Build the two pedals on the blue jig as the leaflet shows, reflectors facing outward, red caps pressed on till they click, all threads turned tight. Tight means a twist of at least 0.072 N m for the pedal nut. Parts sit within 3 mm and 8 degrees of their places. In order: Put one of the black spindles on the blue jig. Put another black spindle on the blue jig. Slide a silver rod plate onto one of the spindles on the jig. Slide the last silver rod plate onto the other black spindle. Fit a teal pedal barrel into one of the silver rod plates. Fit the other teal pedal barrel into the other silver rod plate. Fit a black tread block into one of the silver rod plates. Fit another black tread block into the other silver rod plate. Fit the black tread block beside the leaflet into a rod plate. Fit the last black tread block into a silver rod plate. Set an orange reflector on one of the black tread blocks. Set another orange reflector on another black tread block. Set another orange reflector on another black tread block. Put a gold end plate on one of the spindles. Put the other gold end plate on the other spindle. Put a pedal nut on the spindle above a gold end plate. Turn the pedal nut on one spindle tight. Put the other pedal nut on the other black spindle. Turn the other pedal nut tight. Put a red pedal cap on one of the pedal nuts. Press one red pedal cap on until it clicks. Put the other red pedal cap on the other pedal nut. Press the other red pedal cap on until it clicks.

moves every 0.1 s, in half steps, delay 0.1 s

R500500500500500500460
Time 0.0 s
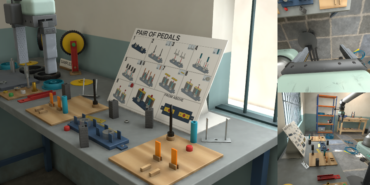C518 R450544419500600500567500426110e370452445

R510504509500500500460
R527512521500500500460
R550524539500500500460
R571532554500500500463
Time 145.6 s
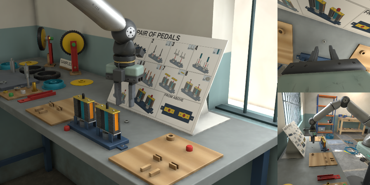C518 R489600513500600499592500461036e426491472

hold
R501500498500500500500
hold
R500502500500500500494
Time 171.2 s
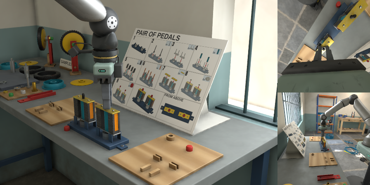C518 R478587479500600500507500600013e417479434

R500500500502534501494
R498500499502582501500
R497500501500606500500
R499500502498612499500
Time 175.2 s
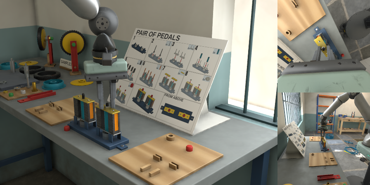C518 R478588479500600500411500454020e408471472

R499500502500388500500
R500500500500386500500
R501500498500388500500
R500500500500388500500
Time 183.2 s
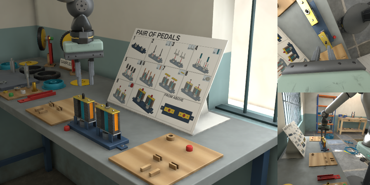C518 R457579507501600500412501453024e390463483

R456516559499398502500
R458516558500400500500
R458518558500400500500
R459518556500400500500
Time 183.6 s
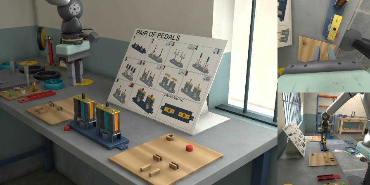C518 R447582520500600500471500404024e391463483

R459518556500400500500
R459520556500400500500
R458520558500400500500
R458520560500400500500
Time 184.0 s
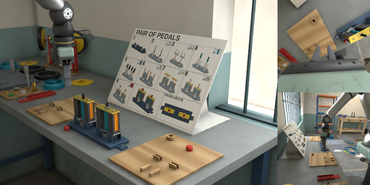C518 R438587533501600500547500412024e393465485

R458522560500400500500
R455524561500400500500
R452526564500400500500
R450528570500400500500
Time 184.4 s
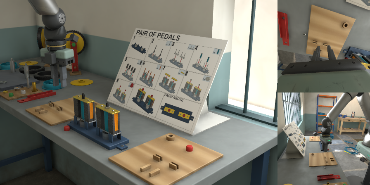C518 R427592547501600500596500471024e397470490

R450530570500404500500e528536530
R452530564500416500500
R461528555500434500500
R473522540500456500500
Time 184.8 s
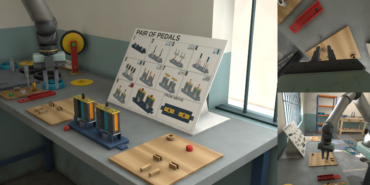C518 R417599561500600500594500535024e402477498

R484516522502476501500
R493506508502490501500
hold
R500500500
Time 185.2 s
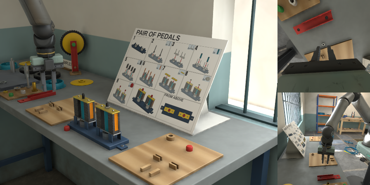C518 R415601564500600500589500545024e402479500

hold
R500506500500500500506
R498518499500498500500
R498534499500496500500
R501544498500494500500
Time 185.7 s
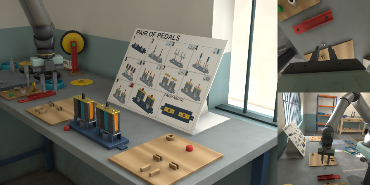C518 R414604564500600500589500546030e403481502

R501544498500494500500
R500534500
R499520502
R500510500
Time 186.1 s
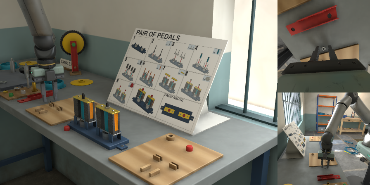C518 R415612564500600500587500549030e405486505

hold
hold
R500498500500500500470
hold
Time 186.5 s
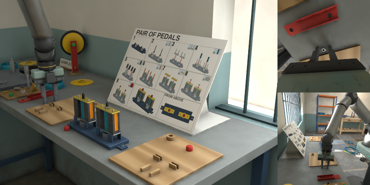C518 R414613564500600500587500549030e405486505

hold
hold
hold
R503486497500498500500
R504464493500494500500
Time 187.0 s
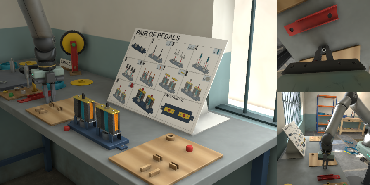C518 R415612564500600500587500549013e405485504

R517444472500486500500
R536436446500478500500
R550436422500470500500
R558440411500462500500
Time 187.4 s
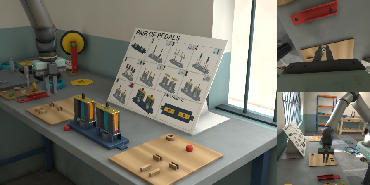C518 R421600555500600501580499560013e406476490

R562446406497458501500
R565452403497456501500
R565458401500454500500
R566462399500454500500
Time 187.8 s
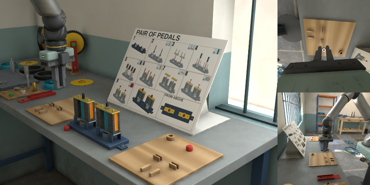C518 R435588534500600500556500583014e407469469

R565466401500456500500
R565470401500460500500e501496418
R558478409500466500500
R552490422500474500500
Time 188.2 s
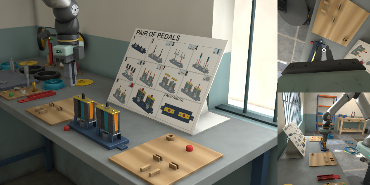C518 R449581512500600501527499596013e407468451

R536502446498482499500
R522510469498490499500
R511510487500496500500
R504504495500498500500
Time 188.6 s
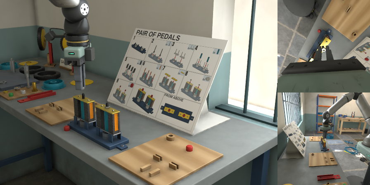C518 R456581502499600500515500599013e408470446

hold
hold
hold
R500504500
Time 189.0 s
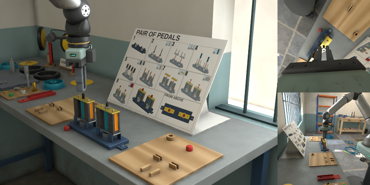C518 R456582501499600500515500599013e408470446

R503508499
R503510499
R500510500
R500510500500502500500
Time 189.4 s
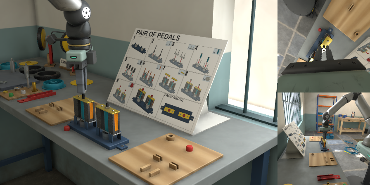C518 R457584501499600500515500599013e409470446

R500510500
R500510500
R499510502
R500510500
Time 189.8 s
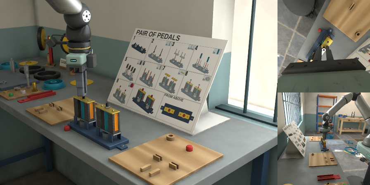C518 R457586501499600500515500599013e411471447

R500508500
R500506500
hold
hold
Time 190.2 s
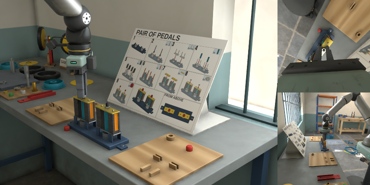C518 R457587501500600500515500599013e411472447

R502504501500544500500
R501504503500590500500
R501504503500604500500
R502504501500606500500
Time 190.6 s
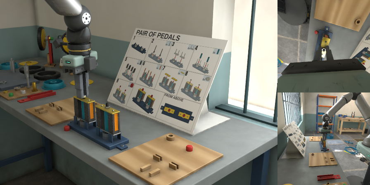C518 R457587502500600500564500577013e409469453

R502504501500606500500
R502504501500606500500
R502504501500606500500
R502504501499606502500
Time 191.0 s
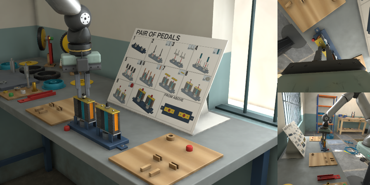C518 R458587502500600500600500507013e405467460

R503504499499606502500
R501504498500606500500e492496525
R501504498500606500500
R501504498500606500500
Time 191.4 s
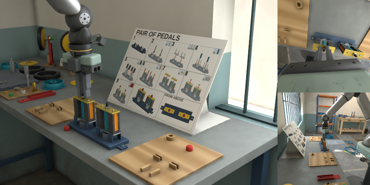C518 R458587502500600500574500433013e403466466

R501504498499606502500
R499504497499606502500
R499504497500606500500
R499504497500606500500
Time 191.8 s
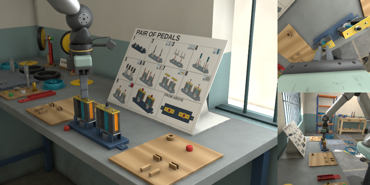C518 R458587501500600500502500400013e400465473

R499504497500604500500
R499504497500606500500
R497504497500606500500
R496504499500606500500
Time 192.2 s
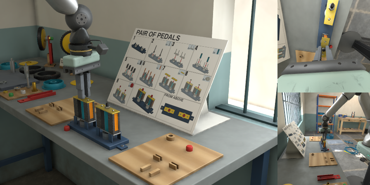C518 R458587501500600500429500429013e397465479

R496504499500606500500
R496504499500606500500e491504522
R496504499500606500500
R496504501502600501500
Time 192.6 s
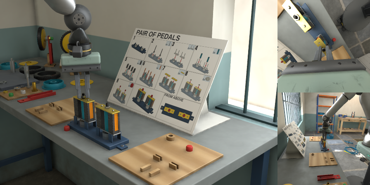C518 R458587500501600500400501502013e394465484

R497504501499562502500
R500504500499522502500
R500504500
R498504499500500500500
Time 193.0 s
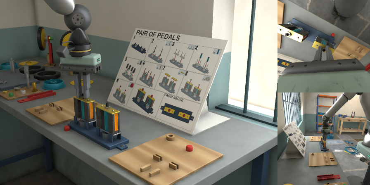C518 R457587500500600500405500530013e393466486

hold
R500500500
hold
hold
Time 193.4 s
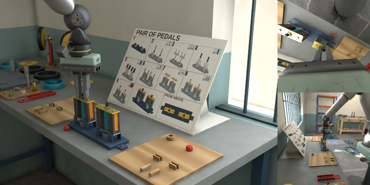C518 R457587500500600500404500530013e393466486

hold
R500500500500500500510
R500500500500500500507
hold
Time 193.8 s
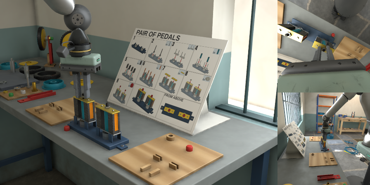C518 R457587500500600500404500530020e393466486

hold
R501502503500482500500
R501502503500438500500
R499504502500402500500
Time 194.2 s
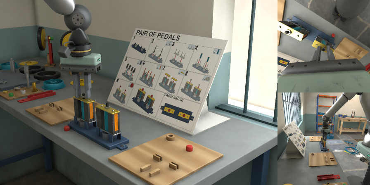C518 R457587501500600500400500508020e394466485

R499502502500388500500
R501500503500386500500
R502498501500388500500
R500500500500388500500
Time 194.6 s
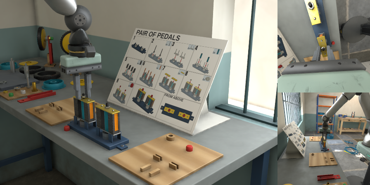C518 R458587501500600500429500429020e397465479

R500500500500386500500
R500500500500388500500
R500500500500388500500
R500500500500388500500e516502463
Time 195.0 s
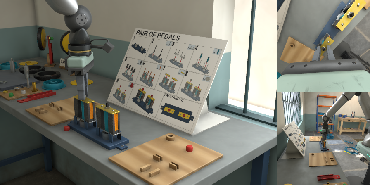C518 R458587501500600500509500400020e399465473

R500502500500388500500
R500500500500388500500
R499500502500388500500
R500500500500388500500
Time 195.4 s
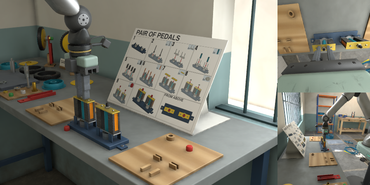C518 R457587501500600500582500443020e403466465

R501500498500388500500
R500500500500386500500
R500500500500386500500
R500500500500388500500
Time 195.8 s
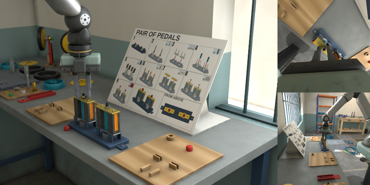C518 R457587501500600500596500526020e406468458

R500500500500388500500
R500500500500388500500e519516460
R500500500500388500500
R501502498500388500500
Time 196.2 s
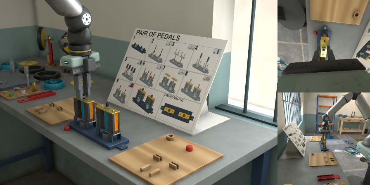C518 R458587501500600500542500591020e410471450

R500502500500388500500
R500500500500406500500
R500500500500450500500
R500500500500486500500
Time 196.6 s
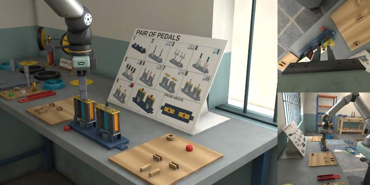C518 R458587501500600500478500598020e413474444

hold
hold
R500500500500502500488
hold
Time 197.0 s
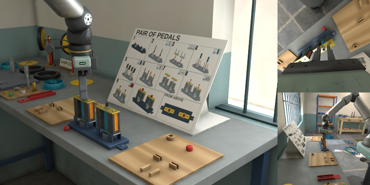C518 R458587501500600500478500598013e413474444

hold
hold
R498500499500518500494
R498500499500562500500
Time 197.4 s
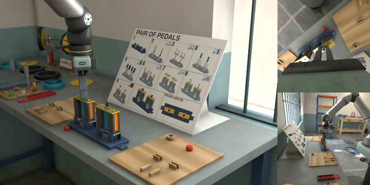C518 R458587501500600500484500599013e413474444

R500500500500598500500
R500500500500610500500
R500500500500612500500
R500500500500614500500
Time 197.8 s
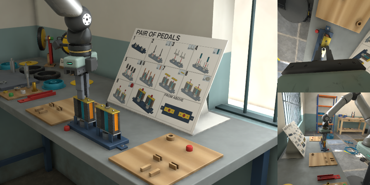C518 R457587501500600500560500580013e409470452

R500500500500612500500e486488529
R500500500500612500500
R500500500500612500500
R499500502500612500500
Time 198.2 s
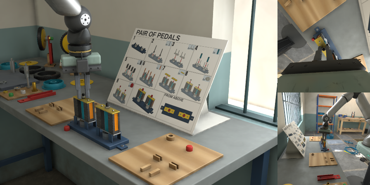C518 R457587501500600500600500505013e405467460

R500500500500612500500
R500500500500612500500
R500500500502612501500
R500500500502612501500
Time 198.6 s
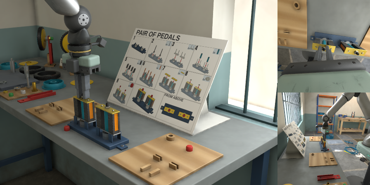C518 R457588501500600500569500427013e402466467

R500500500499614502500
R499500502499612502500
R498500499500612500500
R498500499500612500500
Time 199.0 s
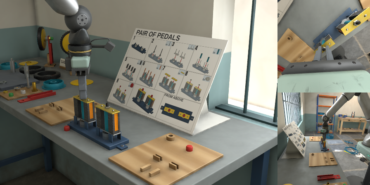C518 R457588501500600500488500401013e399465474

R500500500500612500500e491500522
R500500500499612502500
R500500500502614501500
R500500500500614500500
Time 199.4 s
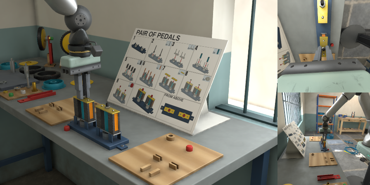C518 R458588501500600500416500446013e396465480

R498500499500612500500
R500500500500612500500
R500500500499594502500
R500500500499550502500
